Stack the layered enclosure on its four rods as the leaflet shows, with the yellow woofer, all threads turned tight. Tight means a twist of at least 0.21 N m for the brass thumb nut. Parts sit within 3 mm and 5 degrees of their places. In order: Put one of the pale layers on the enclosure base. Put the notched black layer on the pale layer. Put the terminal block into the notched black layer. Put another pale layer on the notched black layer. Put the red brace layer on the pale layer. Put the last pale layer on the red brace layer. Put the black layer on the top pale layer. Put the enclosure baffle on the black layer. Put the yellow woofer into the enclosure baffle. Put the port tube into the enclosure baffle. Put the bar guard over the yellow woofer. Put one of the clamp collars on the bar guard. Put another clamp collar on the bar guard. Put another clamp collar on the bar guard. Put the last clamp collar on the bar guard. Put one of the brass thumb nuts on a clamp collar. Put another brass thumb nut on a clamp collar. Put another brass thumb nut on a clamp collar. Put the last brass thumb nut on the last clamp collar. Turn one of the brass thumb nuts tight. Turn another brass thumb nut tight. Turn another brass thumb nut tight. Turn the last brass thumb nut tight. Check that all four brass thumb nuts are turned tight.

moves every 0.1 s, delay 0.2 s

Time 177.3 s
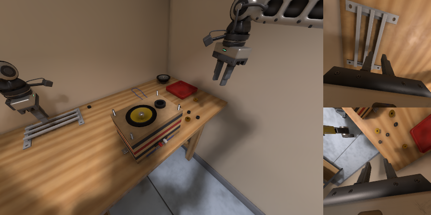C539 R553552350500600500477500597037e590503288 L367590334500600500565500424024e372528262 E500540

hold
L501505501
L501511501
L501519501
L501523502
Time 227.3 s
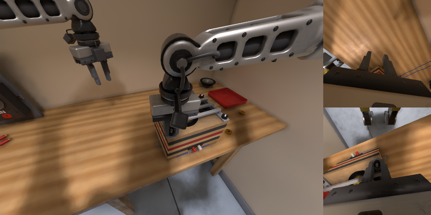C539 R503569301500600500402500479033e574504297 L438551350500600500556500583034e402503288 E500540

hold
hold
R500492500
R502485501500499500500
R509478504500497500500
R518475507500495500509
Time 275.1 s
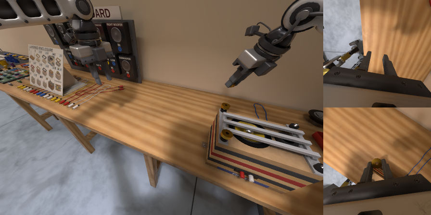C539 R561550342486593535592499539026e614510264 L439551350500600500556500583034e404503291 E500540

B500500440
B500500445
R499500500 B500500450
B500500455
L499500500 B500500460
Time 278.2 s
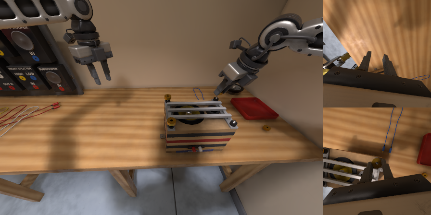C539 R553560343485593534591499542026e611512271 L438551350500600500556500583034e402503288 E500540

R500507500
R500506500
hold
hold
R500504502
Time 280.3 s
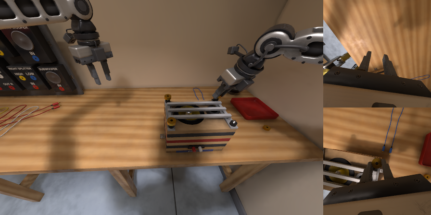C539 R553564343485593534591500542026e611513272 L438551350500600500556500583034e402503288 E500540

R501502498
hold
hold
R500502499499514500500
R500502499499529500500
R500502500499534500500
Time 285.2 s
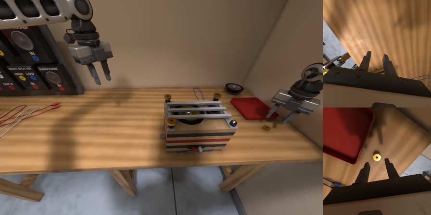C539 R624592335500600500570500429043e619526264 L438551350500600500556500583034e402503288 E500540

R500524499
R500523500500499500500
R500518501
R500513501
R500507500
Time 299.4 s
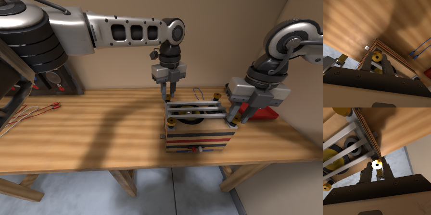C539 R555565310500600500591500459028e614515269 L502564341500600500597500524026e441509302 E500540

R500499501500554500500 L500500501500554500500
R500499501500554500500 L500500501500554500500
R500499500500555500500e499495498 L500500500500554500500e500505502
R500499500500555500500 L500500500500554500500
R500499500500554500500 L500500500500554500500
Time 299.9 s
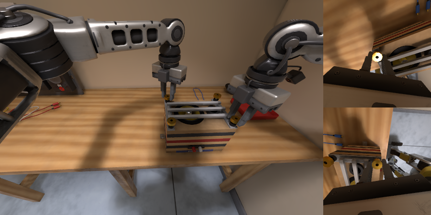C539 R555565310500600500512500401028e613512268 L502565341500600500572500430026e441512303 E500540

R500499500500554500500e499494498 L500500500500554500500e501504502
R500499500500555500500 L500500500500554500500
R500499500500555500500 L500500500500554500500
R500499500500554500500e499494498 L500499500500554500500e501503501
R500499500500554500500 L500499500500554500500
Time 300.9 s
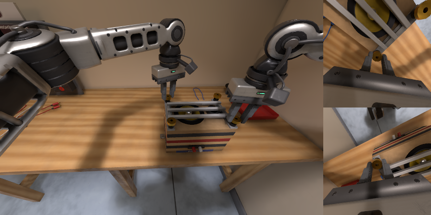C539 R555565310500600500407500536028e612507267 L502565341500600500405500468026e441517305 E500540

R500499500500555500500 L500499500500554500500
R500499500500555500500 L500499500500554500500
R500499500500554500500e497492498 L500499500500551500500e500501500
R500499500500554500500 L500499500500532500500
R500499500500551500500 L500499500500511500500
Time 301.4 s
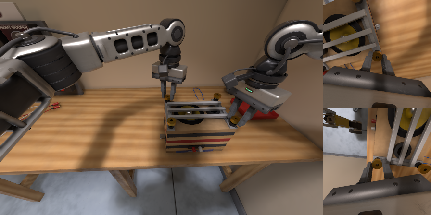C539 R555565310500600500482500598028e611504265 L502565341500600500422500562026e441519305 E500540

R500498500500532500500
hold
hold
R500498500500500500500
hold
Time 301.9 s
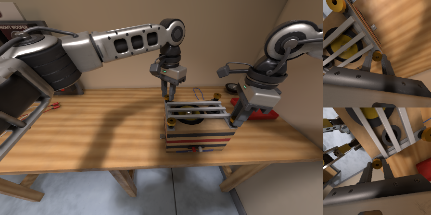C539 R555565310500600500530500595028e611502265 L502565341500600500428500570026e441519305 E500540

R500498500500500500510 L500499500500500500510
R500498500500500500508
hold
R500501500
R500501500500496500500 L500501500500496500500
R500501500500477500500 L500500500500477500500
R500500500500456500500e501503501 L500500500500457500500
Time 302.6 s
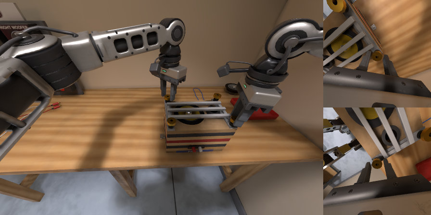C539 R555565310500600500530500595036e611502265 L502565341500600500428500569036e441519305 E500540

R500500500500446500500 L500500500500448500500
R500500500500445500500 L500500500500446500500e500496499
R500500500500445500500 L500500500500446500500
R500500500500445500500 L500500500500446500500e500495499
R500500500500444500500 L500500500500446500500
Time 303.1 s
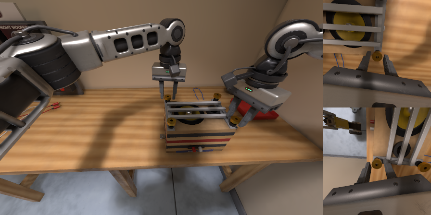C539 R555565310500600500447500585036e612505266 L502565341500600500400500492036e441518305 E500540

R500500500500444500500e501504501 L500500500500446500500
R500500500500445500500 L500500500500445500500e500495498
R500500500500445500500 L500499500500445500500
R500500500500445500500 L500499500500446500500
R500500500500445500500e502504501 L500501500500446500500e500494499
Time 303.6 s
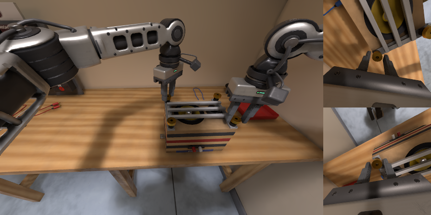C539 R555564310500600500400500497036e612508267 L502564341500600500455500411036e441515304 E500540

R500500500500444500500 L500500500500446500500
R500500500500444500500 L500499500500446500500
R500500500500445500500e501504500 L500500500500446500500e501494498
R500500500500445501500 L500500500500446500500
R500500499500444501500 L500500499500445500500
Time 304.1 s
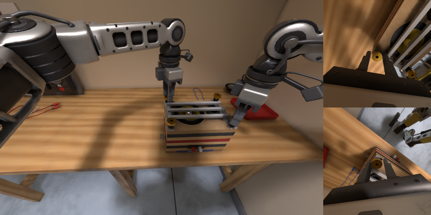C539 R555565310501600500453500412036e613511268 L502565341500600500553500415036e441512303 E500540

R500500500500444500500e501503501 L500500500500445500500e501493498
R500500501500445500500 L500500500500446500500
R500500500500445500500 L500500500500446500500
R500500500500445500500e501504501 L500500500500446500500e501493497
R500500500500444500500 L500500501500446500500
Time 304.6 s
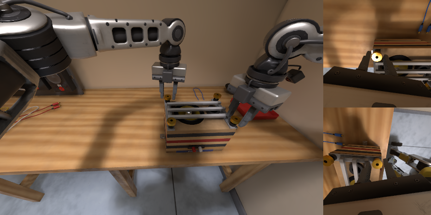C539 R555565310500600500553500415036e614514269 L502565341500600500600500501036e442509303 E500540

R500500500500444500500 L500500500500446500500
R500500500500445500500e501503500 L500500500500446500500e502492497
R500500500500445500500 L500500500500446500500
R500500500500446500500 L500499499500448500500
R500500500500450500500e501502500 L500500500501459500500e502493497
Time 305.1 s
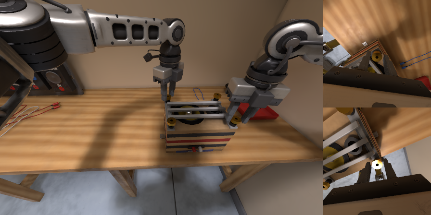C539 R555565310500600500600500503036e614516269 L502565341500600500551500586036e443505301 E500540

R500500500500458500500 L500500500500473500500
R500500500500475500500 L500500500500486500500
hold
hold
R500500500500500500464 L500500500500501500464
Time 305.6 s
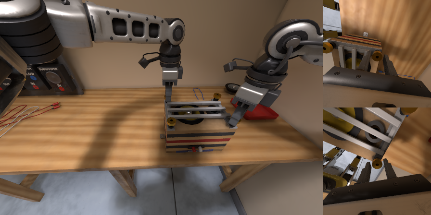C539 R555565310500600500574500568036e614517270 L502565341500600500498500600036e444503300 E500540

hold
hold
hold
hold
hold
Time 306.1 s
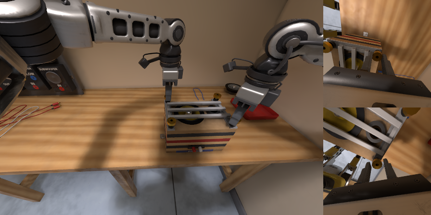C539 R555565310500600500574500568031e614517270 L502565341500600500499500600026e444504300 E500540

R501500500500504500500 L500500500500503500500
R501500500500524500500 L500500500500522500500
R500500500500544500500 L500500500500542500500e498505502
R500500500500553500500e500495498 L500500500500551500500
R500500500500555500500 L500500500500553500500
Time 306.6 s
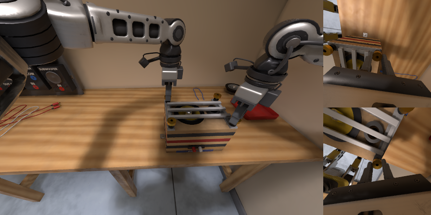C539 R555565310500600500588500548026e614517270 L502565341500600500521500598026e443505301 E500540

R500500500500555500500 L500500501500553500500
R500500500500555500500e499495498 L500500501500553500500e498506502
R500500500500556500500 L500500501500553500500
R500500500500556500500 L500499501500553500500
R500500500500555500500e499494499 L500499501500553500500e499505502
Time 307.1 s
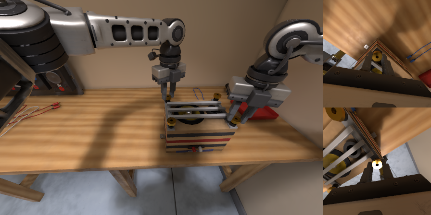C539 R555564310500600500586500449026e614514269 L502565341500600500594500535026e442509302 E500540

R500500500500555500500 L500499501500553500500
R499500500500555500500 L500499501500553500500
R499500500500555500500 L500499501500553500500e500506502
R499500500500555500500e498492498 L500499501500553500500
R499500500500555500500 L501499501500553500500
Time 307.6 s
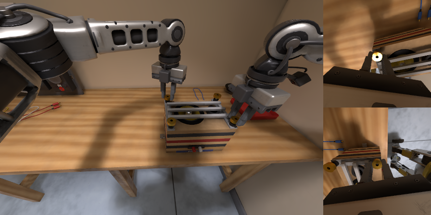C539 R555565310500600500499500400026e613512268 L502565341500600500580500440026e441512303 E500540

R499499501500555500500 L501499501500553500500e501503501
R500499501500556500500 L501499500500553500500
R500499501500556500500 L501499500500553500500
R500499501500555500500 L501499500500553500500e501503501
R500499501500555500500e498493498 L501499500500554500500
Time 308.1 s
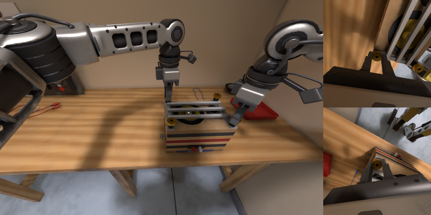C539 R555565310500600500413500451026e613510267 L502565341500600500493500400026e440515304 E500540

R500499501500555500500 L500499500500554500500
R500499501500555500500 L500499500500553500500
R500499501500556500500e498492498 L500499500500553500500e501501500
R500499501500556500500 L500499500500553500500
R501499501500555500500 L500499500500553500500
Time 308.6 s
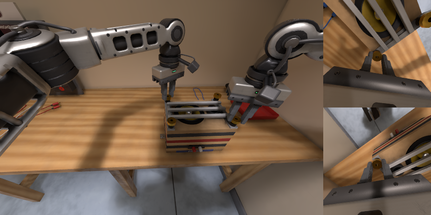C539 R555565310500600500408500540026e612507267 L502565341500600500417500444026e440517305 E500540

R501499501500555500500 L500499500500553500500
R501499501500555499500e497491498 L500499500500553500500e501501501
R501499501500555499500 L500499500500553500500
R501499501500552500500 L500499500500549500500
R501499500500533500500 L500499500500531500500
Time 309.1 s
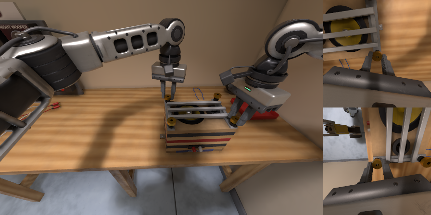C539 R555565310500600500499500600026e611503265 L502565341500600500413500549026e441519305 E500540

hold
L500499500500502500500
hold
hold
hold
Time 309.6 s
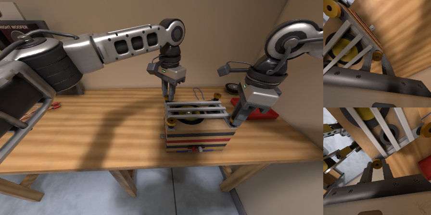C539 R555565310500600500538500593026e611502265 L502565341500600500437500577026e441520305 E500540

hold
L500498500
hold
hold
R501499500500500499510 L500498500500500500510
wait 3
R500500500500487500500e500499500 L500500499500487500500e500496499
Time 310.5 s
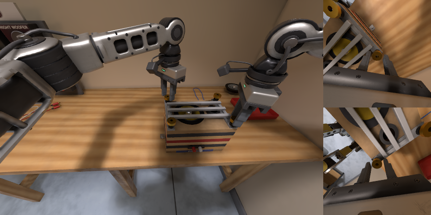C539 R555565310501600500538500593036e610502265 L502564341500600500437500577036e441520305 E500540

R500500500500466500500 L500500499500466500500
R500500500500451500500 L500500500500451500500
R500500500500446500500 L500501500500446500500e500496499
R500500500500446500500 L500500500500446500500
R500500500500446500500e501504501 L500499500500446500500
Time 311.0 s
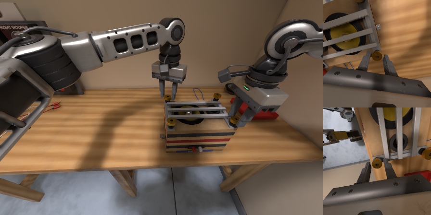C539 R555565310500600500475500597036e611504266 L502564341500600500403500524036e440518305 E500540

R500500500500446500500 L500500500500446500500
R500500500500446500500 L500500500500446500500e501495499
R500500500500445500500 L500500500500446500500
R500500500500445500500 L500500500500446500500
R500500500500446500500e501503502 L500500500500446500500e501495498
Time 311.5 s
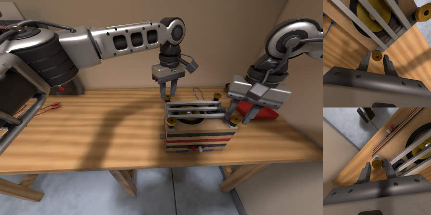C539 R555564310500600500404500528036e612507267 L502564341500600500429500430036e441516304 E500540

R500500500500446500500 L500500500500445500500
R500500500500446500500 L500500500500445500500
R500500500500446500500 L500501500500446500500e501494498
R500500500500446500500e501503501 L500500500500446500500
R500500500500446500500 L500499500500446500500
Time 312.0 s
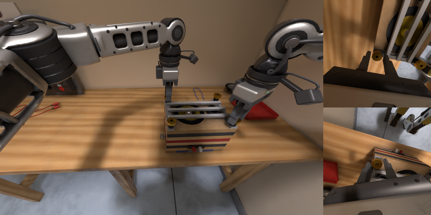C539 R555564310500600500426500433036e613510268 L502564341500600500523500403036e441514304 E500540

R500500500500446500500 L500500500500446500500
R500500500500445500500e501503501 L500500500500446500500e500495497
R500500500500445500500 L500499500500446500500
R500500500500446500500 L500499500500446500500
R500500500500446500500 L500500500500445500500e501493497
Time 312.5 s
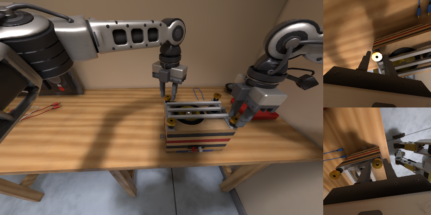C539 R555565310500600500519500402036e613513268 L502564341499600500595501469036e442511303 E500540

R500500500500446500500e500503501 L500500500501445500500
R500500500500446500500 L500500500501446500500
R500500500500446500500 L500500500500446499500
R500500500500446500500e500502501 L500500500500446500500e502492497
R500500500500445500500 L500500500500446500500
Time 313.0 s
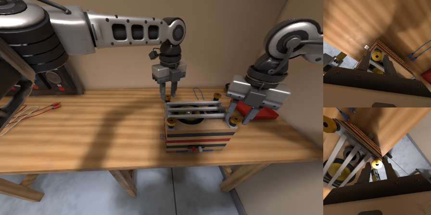C539 R555564310500600500594500465036e614515269 L502564341500600500575500566036e442507302 E500540

R500500500500453500500 L500500500500453500500
R500500500500466500500 L500500500500466500500
R500500500500480500500 L500500500500480500500e502495497
R500500500500492500500e499498500
hold
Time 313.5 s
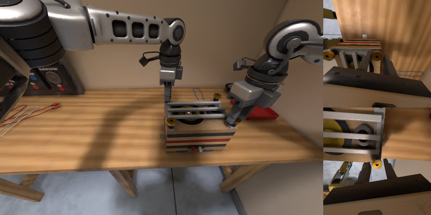C539 R555564310500600500593500538036e614517269 L502564341500600500511500599036e443504300 E500540

L500500500500500500500
R500500500500500500464 L500501500500500500464
L500500500
hold
hold
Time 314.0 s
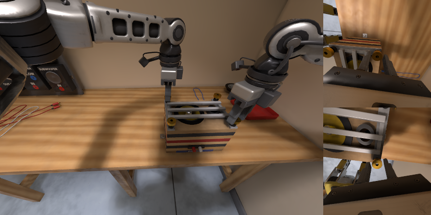C539 R555565310500600500592500539026e614516269 L502564341500600500510500599026e443504300 E500540

R500500500500512500500 L500500500500512500500
R500500500500533500500 L500500500500533500500
R500500500500547500500 L500500500500547500500
R500500500500551500500e499494499 L500500500500551500500e498506502
R500500500500552500500 L500500500500551500500
